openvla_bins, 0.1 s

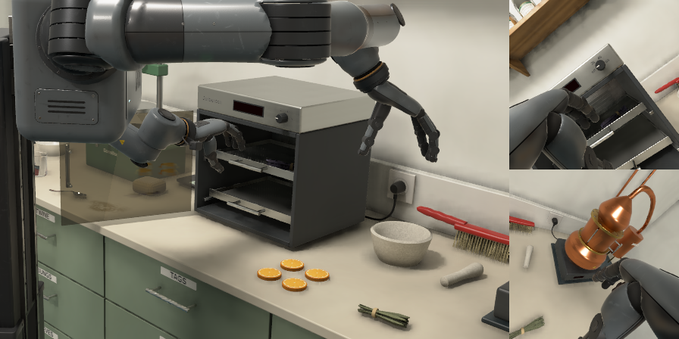R 260 -35 1386, -5 96 27, 100 4 4, 96, tips 17 -13 122, 29 106 123, 6 107 125, -18 107 121. L -62 -33 1806, 39 68 63, -57 71 -42, 60, tips 16 -8 124, 27 -84 125, 6 -85 125, -16 -85 121. Camera 704, 5 -96 -27

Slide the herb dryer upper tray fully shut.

done
